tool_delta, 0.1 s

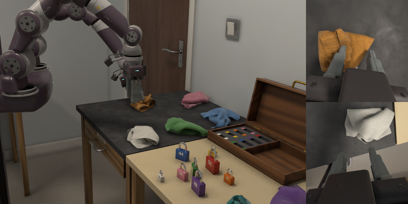R -66 385 1238, 0 100 0, 35 0 -94, 50. L -61 497 1551, 33 91 -24, -63 2 -78, 45. Base. Camera 1363, 1 31 95, 100 -2 0

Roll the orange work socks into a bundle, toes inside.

R500500499 L500515497494500500500 B500500500
